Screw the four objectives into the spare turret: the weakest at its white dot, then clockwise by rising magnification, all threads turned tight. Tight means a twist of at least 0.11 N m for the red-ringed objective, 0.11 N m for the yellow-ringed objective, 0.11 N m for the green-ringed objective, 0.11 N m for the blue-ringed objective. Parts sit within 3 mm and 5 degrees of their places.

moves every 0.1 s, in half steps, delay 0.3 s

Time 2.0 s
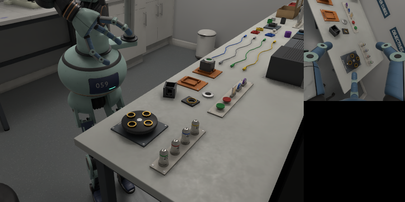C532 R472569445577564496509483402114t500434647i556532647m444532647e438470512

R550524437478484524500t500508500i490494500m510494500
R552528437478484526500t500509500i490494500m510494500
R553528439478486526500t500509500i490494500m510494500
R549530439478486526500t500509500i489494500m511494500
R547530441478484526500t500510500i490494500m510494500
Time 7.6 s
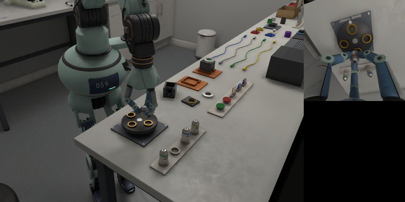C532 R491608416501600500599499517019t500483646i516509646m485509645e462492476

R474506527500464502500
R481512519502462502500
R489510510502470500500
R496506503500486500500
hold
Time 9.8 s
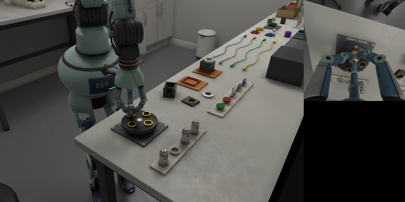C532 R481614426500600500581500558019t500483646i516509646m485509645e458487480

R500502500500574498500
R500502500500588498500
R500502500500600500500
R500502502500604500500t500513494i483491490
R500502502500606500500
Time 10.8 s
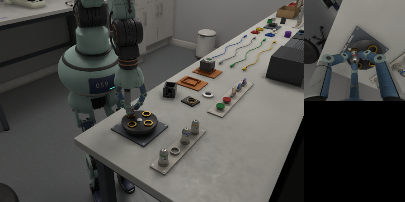C532 R481614426500600500576500435019t500483646i516509645m485509645e458487480

R502502500500604498500
R500502500500604498500
R500502500500602500500
R502502500500604500500
R500502500500604500500i482491490m516491491
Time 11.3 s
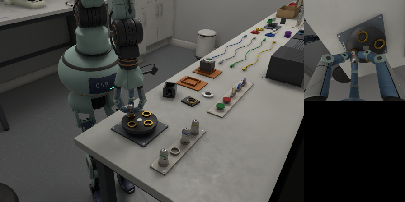C532 R481614426500600500488500401019t500483646i516509645m485509645e458487480

R500502500500606500500
R500502498500604500500
R500500498500606498500
R500498500500604498500
R500496500500604500500
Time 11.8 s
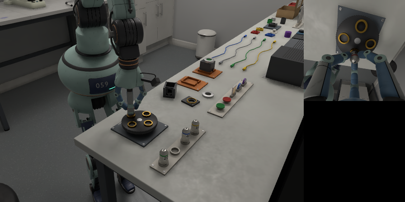C532 R481614426500600500412500452019t500483645i516509645m485509645e458487480

R500496500500604500500
R500496500500602500500
R500494500500598500500
R500494500500560500500
R500494500500524500500i482492490m515491491
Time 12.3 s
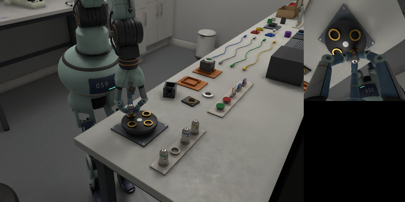C532 R481614426500600500411500546019t500483646i516509645m485509645e458487480

hold
hold
R500500500500500500500
hold
hold
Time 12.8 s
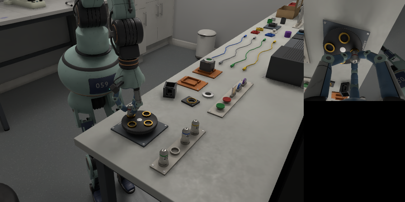C532 R481614426500600500442500581019t500483646i516509646m485509645e458487480

hold
R498496502500498500500t500510495i485492492m513492493
R498494502500492500500t500504498i494497497m506497497
R500494500500474500500t500499500i501500500m500501500
R500496500500452500500t500498500i502502500m498502500
R500496500500424500500t500496500i504502500m497503500
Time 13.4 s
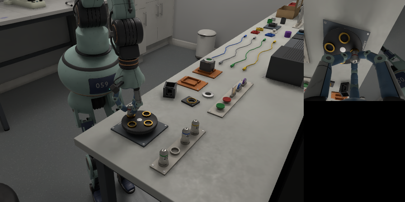C532 R481614426500600500441500581019t500483646i516509646m485509645e458487480

R498498500500404500500t500496500m497502500
R498500500500396500500
R500500502500392500500t500497500i502501500m498501500
R500500500500392500500m498501500
R500500500498392500500t500498501i502501501
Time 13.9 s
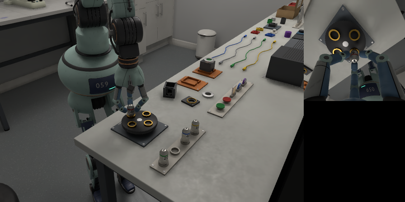C532 R481613426500600500405500530028t500478646i519512646m481511646e458487481

R500500500498392500500m498501501
R500500500500392502500
R500500500500390502500t500499500
R500500500500394500500
R500500500500394500500
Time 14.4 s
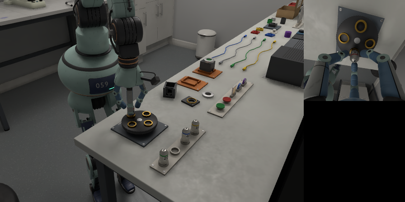C532 R481613426500600500424500435033t500475647i522513647m479512646e458486481

R500500500500392500500
R500500500500392500500
R500500500500392502500
R500500500500394502500
R500500500500392500500
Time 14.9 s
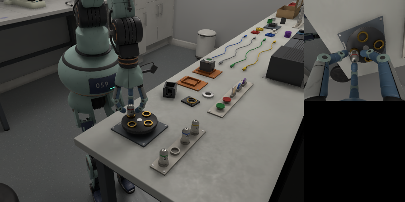C532 R481614426500600500514500401035t500474647i522513647m478513647e458487481

R500500500500392500500
R500500500500392500500
R500500500500392502500
R500500500500394502500
R500500500500392500500
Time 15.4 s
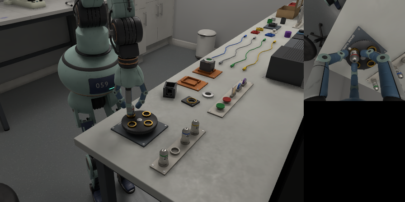C532 R481614426500600500591500458035t500474647i522513647m478513647e458487481

R500500500500392500500
R500500500500394500500
R500500500500394500500
R500500500500394500500
R500500500500392500500
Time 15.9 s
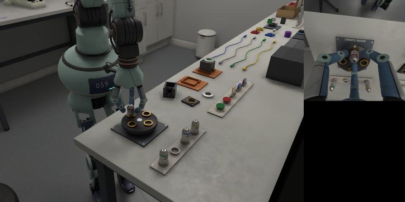C532 R481613426500600500584500554035t500474647i522513647m478513647e458487481

R500500500498394500500
R500500500498400500500
R500500500500436500500
hold
hold
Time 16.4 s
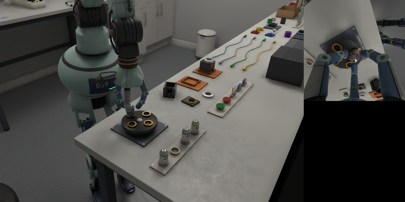C532 R481614426500600500500500600035t500474647i522513647m478513647e458487481

hold
R500500500500502500500t500505500i496497500m505497500
R500500500500504500500
R500500500500508500500t500505500i495497500
R500500500500512500500t500505500i495497500m504497500
R500500500500524500500t500504499i495497498m505497498
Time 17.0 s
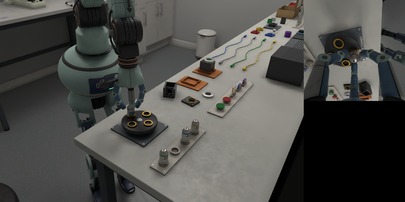C532 R481614426500600500482500598033t500475647i521513647m478512647e458487481

R500500500500540500500t500509497i490494495m511494495
R500500500500570500500t500512494i485492491m515491491
R500500500500594500500t500511495i487493493m513492493
R500500500500604500500t500509496i488494494m511492494
R500498500500606500500
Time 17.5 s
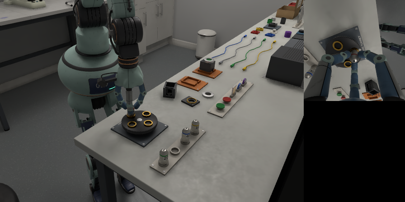C532 R481614426500600500502500600021t500481647i516509646m484510647e458487481

R500498500500606500500
R500498500500608500500i489495494
R500498500500606500500
R500498500500608498500
R500498500500610498500
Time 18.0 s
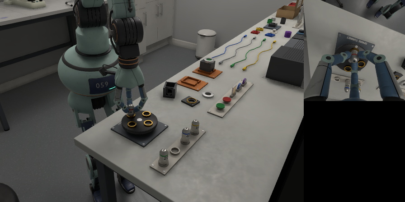C532 R481614426500600500582500557019t500482646i516508646m485509646e458487481

R500498500500608500500
R500498500502608500500
R500498500500608498500
R500498500500606498500
R500498502500608500500
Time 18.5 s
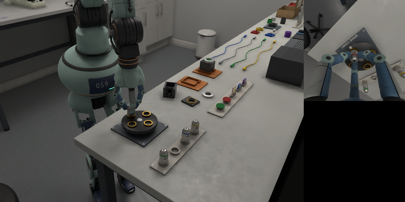C532 R481614426500600500592500461019t500482646i516509646m485509646e458487481

R500498500500608500500
R500498500500606500500
R500498500500606498500
R500498500500610498500
R500498500500610500500
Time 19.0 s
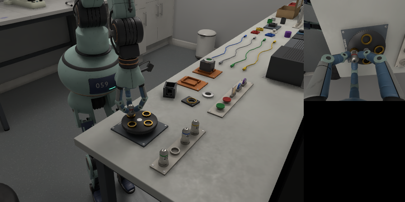C532 R481614426500600500516500401019t500482646i516509646m485509646e458487481

R500498500500610500500
R500498500500608500500
R500498500500608500500
R500498500500606500500
R500498500498608500500
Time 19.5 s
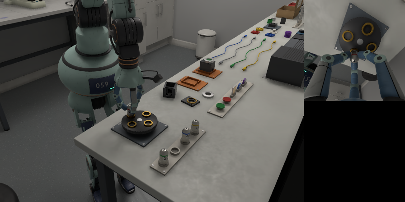C532 R481614426500600500426500433019t500482646i516509646m485509646e458487480

R500498500498608500500
R500498500500610498500
R500498500500608498500
R500498500500600500500t500509496i488495495m511491494
R500498500500562500500
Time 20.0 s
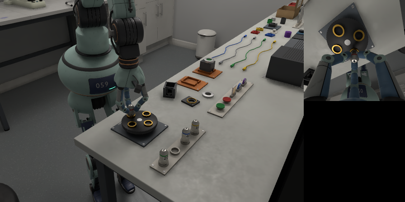C532 R481614426500600500404500527019t500482646i516509646m485509646e458487481

hold
R500498500500504500500
hold
Ri489495495m510492494
Ri490495495
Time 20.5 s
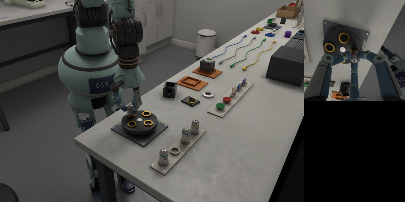C532 R481614426500600500442500582019t500482646i515509646m485509646e458487481

Rt500508496
Ri490496495
R500496500
hold
Rt500509496i489495495m511492494
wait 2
R500496500500498500500t500505498i494497497m506496497
R500496500500492500500t500499500i499500500m500499500
R500496500500474500500t500498500i502501500m498501500
R500498502500454500500t500496500i504502500m497502500
R500500502500426500500t500494500i506503500m495503500
R500500500500404500500
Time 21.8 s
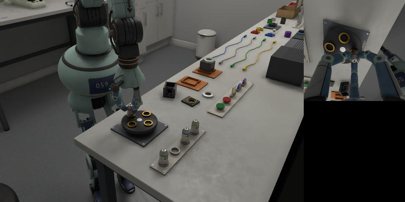C532 R481614426500600500440500580021t500481646i516510646m484509647e458487481

R500500500500394500500m497502500
R500500500500396500500i501500500
R500500500500394500500
R500500500500390500500
R500500500500392500500
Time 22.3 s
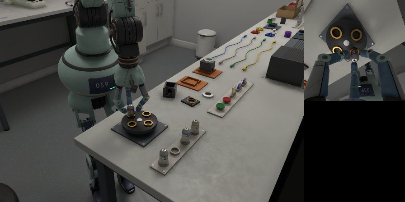C532 R481613426500600500402500521034t500475647i522513647m479512647e458487481

R500500500498392500500
R500500500498392500500
R500500500500394502500
R500500500500390502500
R500500500500390500500
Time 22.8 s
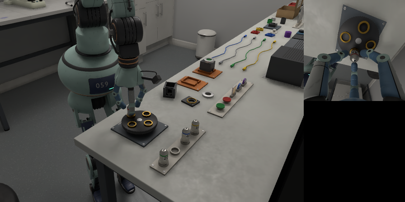C532 R481613426500600500430500429034t500475647i522513647m478512647e458486481

R500500500500392500500
R500500500500394500500
R500500500500392502500
R500500500500392502500
R500500500500392500500
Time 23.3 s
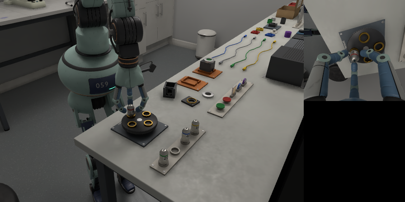C532 R481613426500600500522500402034t500475647i522513647m478512647e458486481

R500500500500392500500
R500500500500394500500
R500500500500394502500
R500500500500394502500
R500500500500392500500
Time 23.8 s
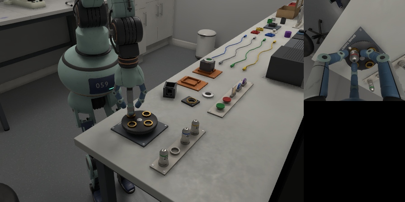C532 R481613426500600500594500467034t500475647i522513647m478512647e458487481

R500500500500392500500
R500500500500390500500
R500500500500392500500
R500500500500392500500
R500500500500392500500
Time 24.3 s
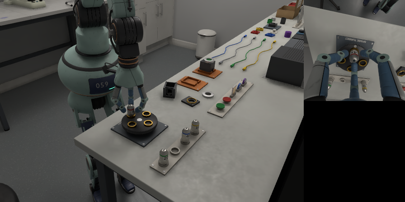C532 R481613426500600500579500561034t500475647i522513647m478512647e458487481

R500500500500398500500
R500500500498438500500
hold
hold
hold
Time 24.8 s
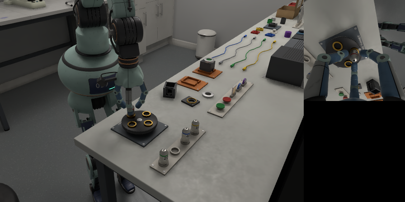C532 R481613426500600500492500600034t500475647i522513647m478512647e458487481

R500500500500502500500t500505500i495497500m504498500
R500500500500504500500
R500500500500508500500t500505500m504498500
R500500500500512500500t500505500i496498500m505497500
R500500500500524500500t500503499i496498498m504498498
R500500500500540500500t500507497i490494495m509495496
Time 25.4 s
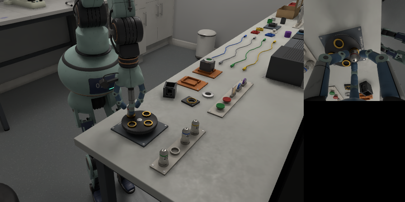C532 R481613426500600500484500599028t500478647i519511647m480511647e458486481

R500500500502570500500t500508496i488493494m510494494
R500500500502594500500
R500498500500604500500t500509496i488494494m510493495
R500498500500608500500t500510495i487493493m511492494
R500498500500608500500t500511495i485492492m513491493
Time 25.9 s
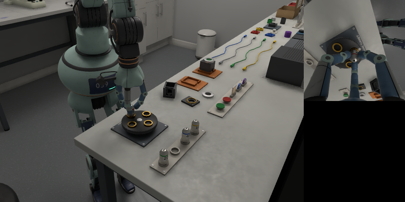C532 R481613426500600500518500598020t500481646i516509646m485509646e458487481

R500498500500608500500t500512495
R500498500500608500500
R500498500500608500500
R500498500500606500500
R500498500500608498500
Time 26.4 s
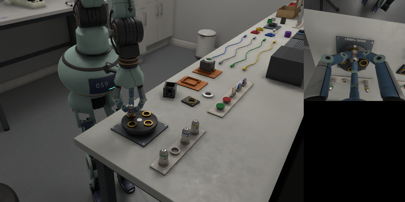C532 R481614426500600500592500540019t500482646i515509646m485509646e458487481

R500498500500608498500
R500498502500610500500
R500498502500608500500
R500498500500608500500t500510495i487492493m512491493
R500498500500608500500
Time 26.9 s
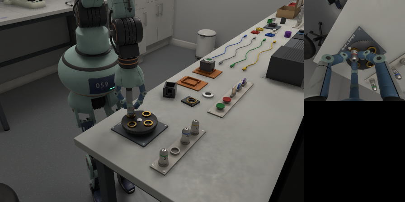C532 R481614426500600500583500444019t500482646i515509646m485509646e458487481

R500498502500608500500
R500498502500606498500
R500498502500608498500
R500498502500608500500
R500498500500606500500
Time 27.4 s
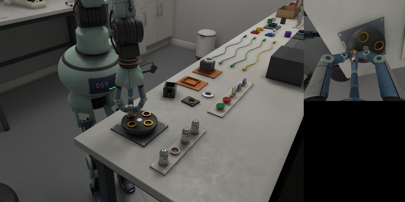C532 R481614426500600500497500400019t500482646i515509646m485509646e458487481

R500498500500606500500
R500498502500608500500
R500498502500608500500
R500498502500608500500
R500498502500608500500
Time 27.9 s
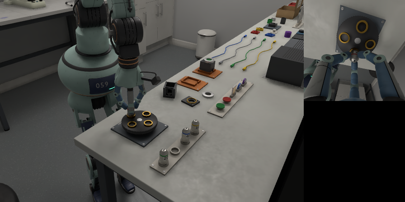C532 R481614426500600500414500449019t500482646i515509646m485509646e458487481

R500498500500608500500
R500498500500608500500
R500498500498600500500
R500498500498564500500t500511495i486492492m512490493
R500498500500522500500
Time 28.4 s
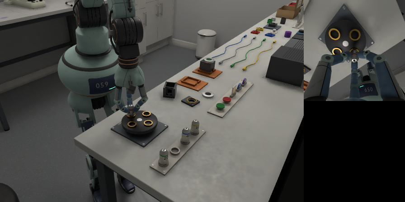C532 R481614426500600500411500545019t500482646i515509646m485509646e458487481

hold
hold
R500498500500498500500t500506498i493496497m506495497
R500498500500492500500t500499500i500499500m501500500
R500498500500474500500t500498500i502501500m498501500
